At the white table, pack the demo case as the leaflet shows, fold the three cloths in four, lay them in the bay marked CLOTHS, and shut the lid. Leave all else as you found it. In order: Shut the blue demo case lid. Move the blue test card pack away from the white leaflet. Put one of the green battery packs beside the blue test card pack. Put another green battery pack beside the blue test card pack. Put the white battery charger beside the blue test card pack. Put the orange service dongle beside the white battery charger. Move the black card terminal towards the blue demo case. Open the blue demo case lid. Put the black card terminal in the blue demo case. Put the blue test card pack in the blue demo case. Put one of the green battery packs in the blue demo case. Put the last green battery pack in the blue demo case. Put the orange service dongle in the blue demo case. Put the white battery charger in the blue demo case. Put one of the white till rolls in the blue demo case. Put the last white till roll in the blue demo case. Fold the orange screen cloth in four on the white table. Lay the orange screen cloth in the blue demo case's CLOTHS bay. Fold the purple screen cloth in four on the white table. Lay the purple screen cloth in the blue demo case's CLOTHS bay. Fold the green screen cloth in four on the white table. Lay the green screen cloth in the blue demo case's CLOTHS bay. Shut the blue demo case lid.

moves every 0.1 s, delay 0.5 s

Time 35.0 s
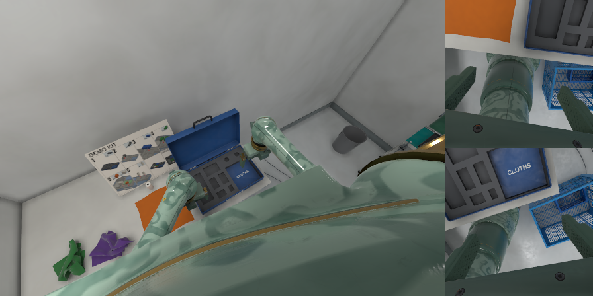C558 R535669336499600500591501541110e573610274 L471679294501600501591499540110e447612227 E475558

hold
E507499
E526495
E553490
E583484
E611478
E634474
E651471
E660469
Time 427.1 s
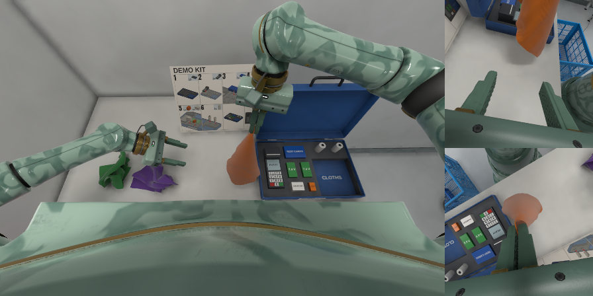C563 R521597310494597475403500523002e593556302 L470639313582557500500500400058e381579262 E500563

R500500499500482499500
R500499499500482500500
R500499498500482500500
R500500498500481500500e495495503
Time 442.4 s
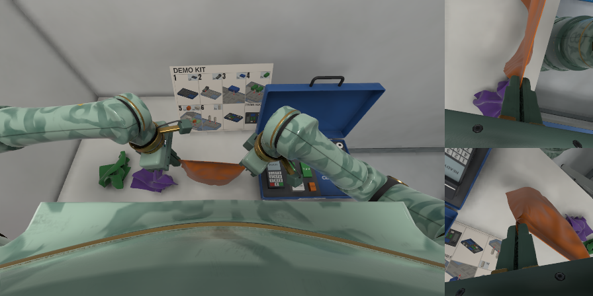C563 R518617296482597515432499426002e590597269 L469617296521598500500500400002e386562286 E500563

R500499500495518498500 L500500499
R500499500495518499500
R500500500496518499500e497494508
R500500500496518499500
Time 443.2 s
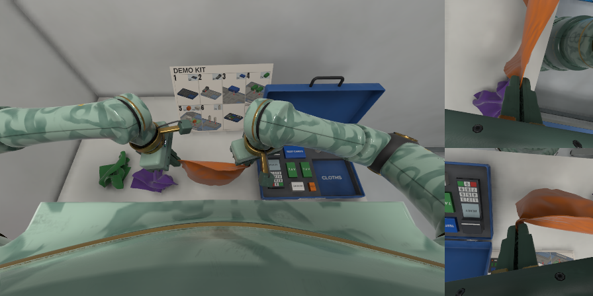C563 R519618296497600506403498474002e590584287 L469617296521598500500500400002e386562285 E500563

R501500499497518501500e503499499
R501499500498519501500
R501499500498519501500
R500500499498518501500
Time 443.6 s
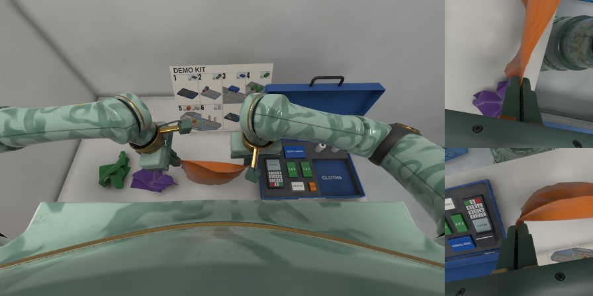C563 R519617296499600501400499498002e589580290 L469617296521598500500500400002e385562285 E500563

R501500500498518501500
R501500500498518501500e504501497
R500499500498518501500
R500499499498518501500
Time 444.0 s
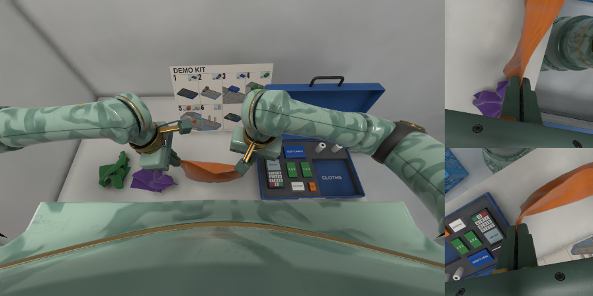C563 R519617296498600496405499530002e591579290 L469617296521598500500500400002e385562285 E500563

R501500499498518502500
R501500500498519502500
R501500500499519502500
R501500500499518503500e507504493
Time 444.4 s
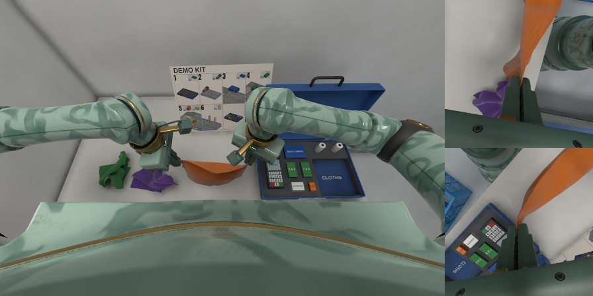C563 R520618296495600494417499555002e593578290 L469617296521598500500500400002e385562285 E500563

R502500499499518503500
R502499499499518502500
R501499499499518502500
R501500500499518503500
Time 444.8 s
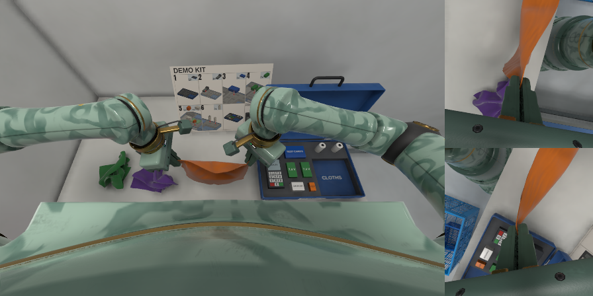C563 R520617296491599493436500577002e595578289 L469617296521598500500500400002e386562285 E500563

R501500500499518503500e506504491
R501500500499518502500
R502500500499516502500
R501500499499512502500
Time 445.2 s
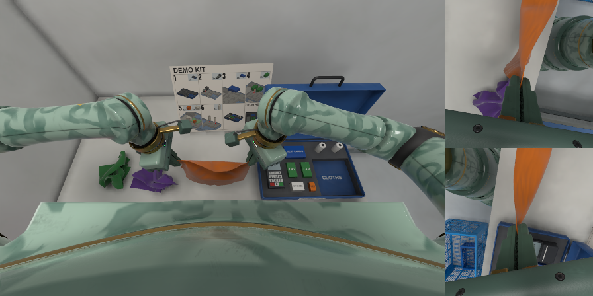C563 R520617296486599495460499592002e598578286 L469617296521598500500500400002e385562285 E500563

R500499500500508501500
hold
hold
hold
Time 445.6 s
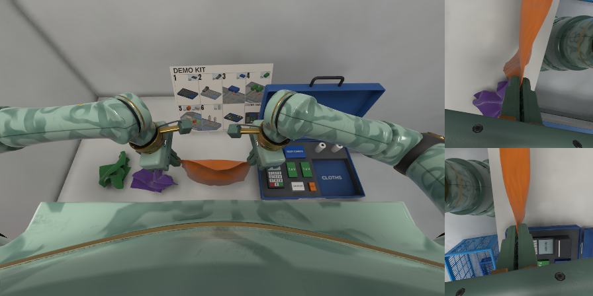C563 R521617296481598498487499599002e600580283 L469617296521598500500500400002e385562285 E500563

hold
hold
R501501497499500498500 L500500498499500502500
R502501494497500496500 L499501495497501504500
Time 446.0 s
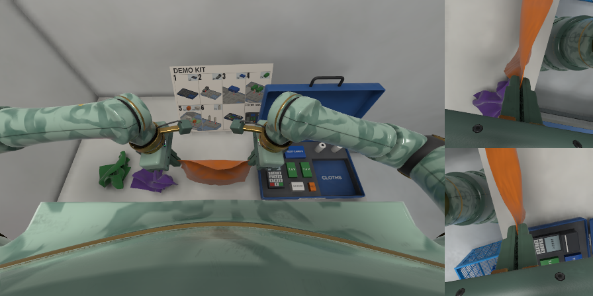C563 R521617296479598500500500600002e602580282 L469617296521598500500500400002e385562285 E500563

R503502491494500494500 L499503490495501507500
R503504486492500491500 L499504486492501509500
R504505484491499490500 L499506484491501510500
R504507484491499490500 L498507484490500509500
R503510484491499493500 L499509484491500507500
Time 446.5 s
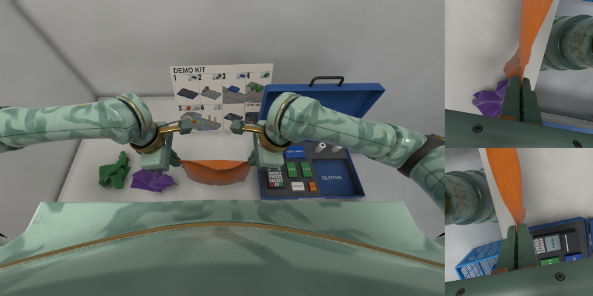C563 R521618296480598499500501600002e602579283 L469617296520598499500499400002e386562286 E500563

R501512486492500496500 L499512485492501504500
R501510490495500498500e497508495 L500510489494501502500
R500506493497500499500 L500507494496500500500
R500503496498500500500 L500503497
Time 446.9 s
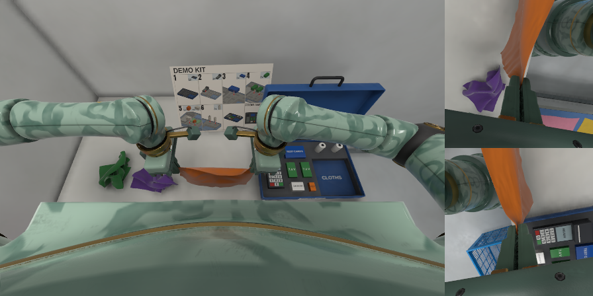C563 R523619290492599488500512599002e598576288 L468619290508599489499489401002e392561292 E500563

hold
hold
hold
hold
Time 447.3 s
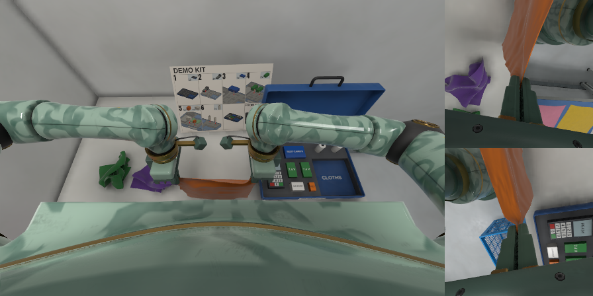C563 R523624285500598478500522598002e595578289 L468623285500598478500478402002e396563294 E500563

hold
hold
hold
hold
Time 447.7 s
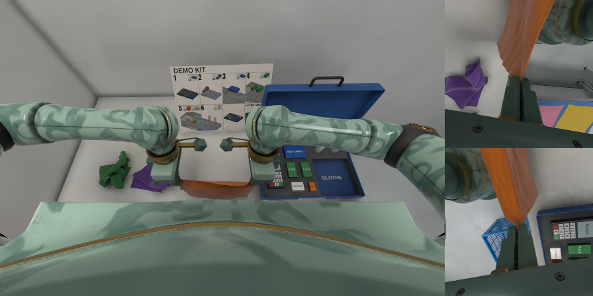C563 R523625284500597476500524597002e595579288 L468625284500597476500476403002e395564293 E500563

hold
hold
hold
hold
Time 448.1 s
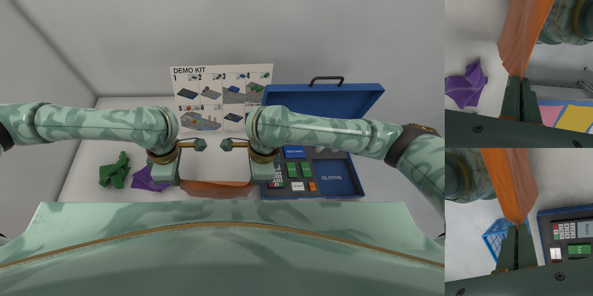C563 R523625284500597476500524597002e595579288 L468625284500597476500476403002e395564293 E500563

hold
hold
R500500500 L500500500
R500502502 L500502502
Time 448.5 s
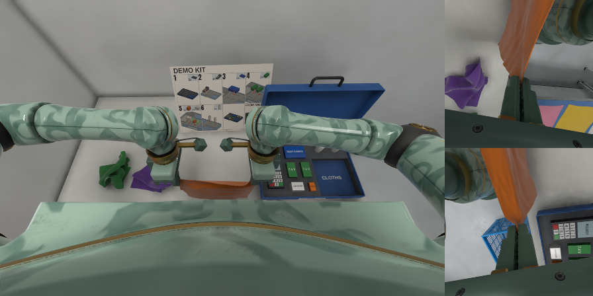C563 R523625284500597476500524597002e595579288 L468625284500597476500476403002e395564293 E500563

R501504505 L499504505
R501507510 L499507510
R501510514 L499510514
R500511517 L499511517
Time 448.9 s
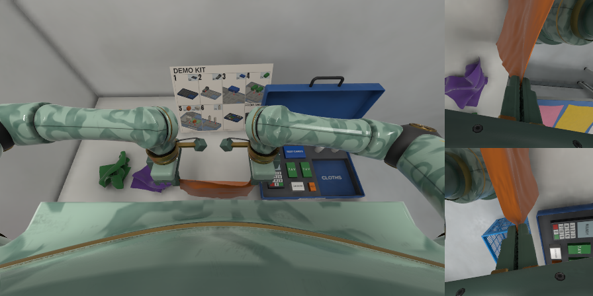C563 R523625284500597476500524597002e595579288 L468625284500597476500476403002e395564293 E500563

R500510519 L499510519
R500509520 L499509520
R500509520 L499509520
R501509520501500500500e494506499 L499509519501500500500
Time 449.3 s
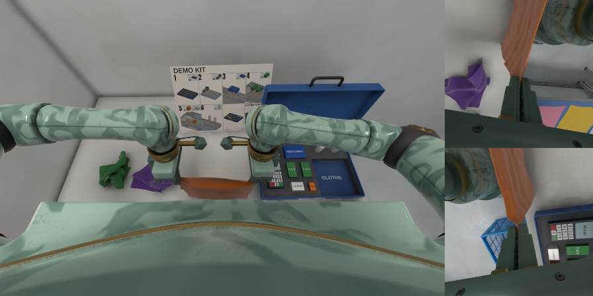C563 R524627286500597476500524597002e595579288 L468627287500597476500476403002e396565293 E500563

R501509519 L500508519
R500509519502500500500 L500508520502500501500
R500509520 L499509520
R500509520502500499500 L499509520502500500500
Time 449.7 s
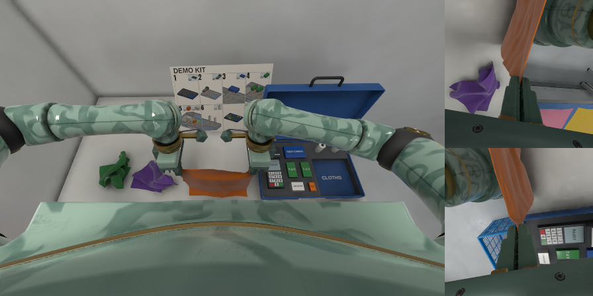C563 R524631294500597475500525597002e593581287 L468631294500597475499475403002e397566293 E500563

R500509520 L499509520
R500509520503500500500 L499509520502500500500e506507499
R500509520503500500500 L499510520503500500500
R501509520503500500500 L499510519504500500500
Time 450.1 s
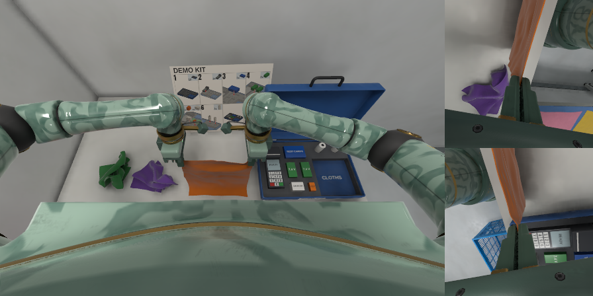C563 R524636304500597477500523597002e591583287 L468635304500597477500477403002e400568295 E500563

R500510520504500500500 L499509520504500500500
R500512519505500500500 L499511519504500500500
R501512516505500500500 L499513516505500501500
R501515511507500500500 L500515511507500501500
